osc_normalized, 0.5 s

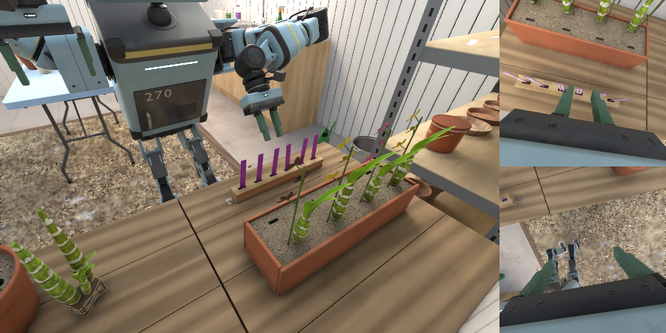R 325 -284 354, 0 0 -100, 0 -100 0, 110. L 523 148 170, 60 -1 -80, -1 -100 0, 32. Base. Camera 980 -227 501, -67 43 -60, 54 84 0

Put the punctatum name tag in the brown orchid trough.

[0.000, 0.000, 0.000, 0.000, 0.000, 0.000, -1.00, 0.089, 0.026, -0.084, -0.067, -0.008, -0.015, 0.41, 0.000, 0.000, 0.000]
